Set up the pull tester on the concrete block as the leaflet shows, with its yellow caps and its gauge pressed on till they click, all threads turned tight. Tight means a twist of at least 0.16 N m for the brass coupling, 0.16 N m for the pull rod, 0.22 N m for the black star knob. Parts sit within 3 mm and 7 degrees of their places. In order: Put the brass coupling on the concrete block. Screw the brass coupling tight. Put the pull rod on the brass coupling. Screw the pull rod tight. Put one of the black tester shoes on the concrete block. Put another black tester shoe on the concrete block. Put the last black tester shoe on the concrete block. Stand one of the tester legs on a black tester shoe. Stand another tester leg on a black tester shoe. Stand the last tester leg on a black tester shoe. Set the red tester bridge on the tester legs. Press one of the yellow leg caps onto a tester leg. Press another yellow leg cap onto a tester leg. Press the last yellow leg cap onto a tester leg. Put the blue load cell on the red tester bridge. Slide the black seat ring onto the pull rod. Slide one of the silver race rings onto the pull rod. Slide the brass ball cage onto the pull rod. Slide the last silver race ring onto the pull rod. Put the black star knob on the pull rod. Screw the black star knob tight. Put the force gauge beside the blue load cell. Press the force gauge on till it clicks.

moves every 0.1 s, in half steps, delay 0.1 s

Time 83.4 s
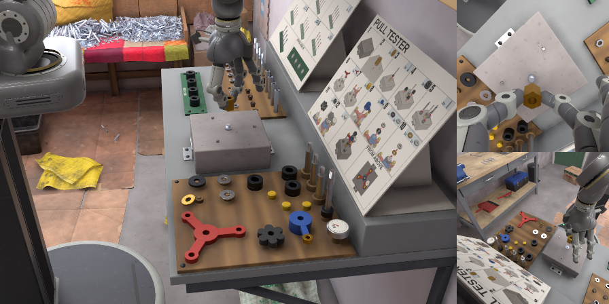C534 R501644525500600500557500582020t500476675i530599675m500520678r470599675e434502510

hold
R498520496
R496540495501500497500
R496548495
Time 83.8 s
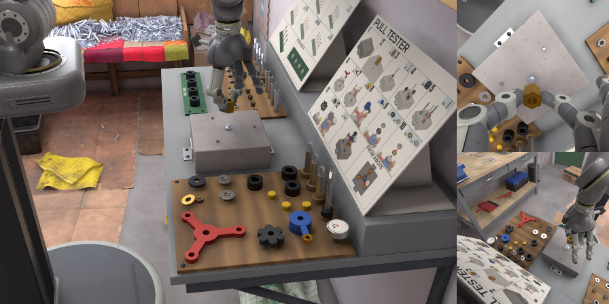C534 R501647525501600500557499582020t500476675i530599675m500520678r470599675e435503510

R496542497501500497500
R496534497501500497500
R498522496
R498510496
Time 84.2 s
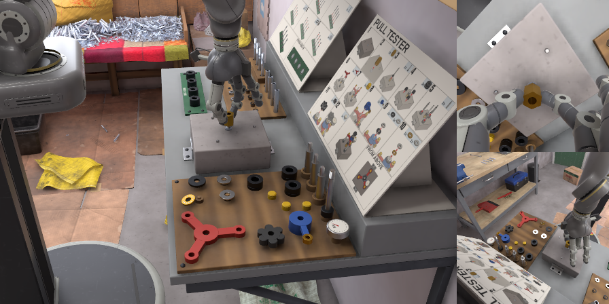C534 R501655525502600501557498582020t500476675i530599675m500520678r470599675e441506510

hold
hold
R500502496500526500500t500513496m500479492
R501502497500554500500t500512496m500481492
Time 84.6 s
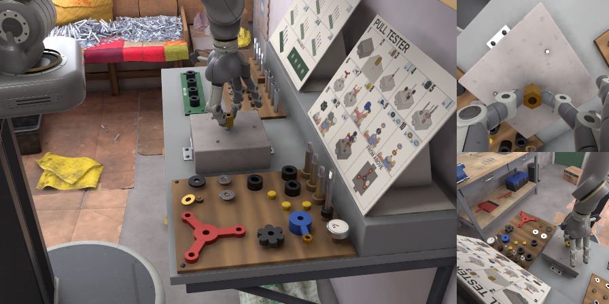C534 R500656525502600501559498580020t500477675i530599675m500520678r470599675e442507510

R500502496500578500500t500511496m500482493
R500504496500598500500t500510497m500483494
R500504496500606500500
R500502496499606498500m500484494
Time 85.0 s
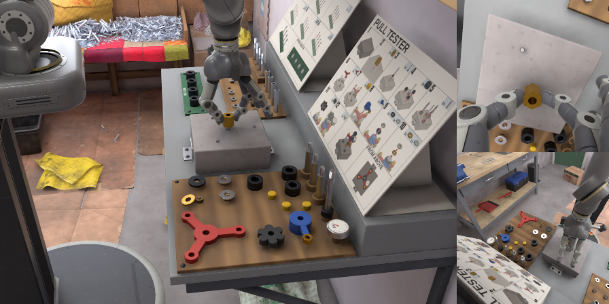C534 R501656525502600499596498528020t500476675i530599675m500520678r470599675e441507516

R500504496500606500500t500509497
R499504494500608500500
R499504494500606500500
R497504495500606500500
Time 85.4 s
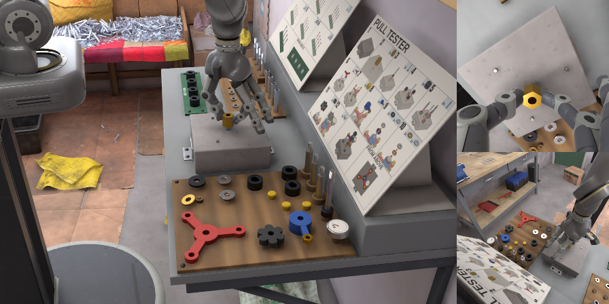C534 R501656525501600498585498448020t500476676i530599675m500520678r470599675e441507525

R497504495500606500500m500485495
R497504495498606501500
R497504495498606501500
R496504495500606500500
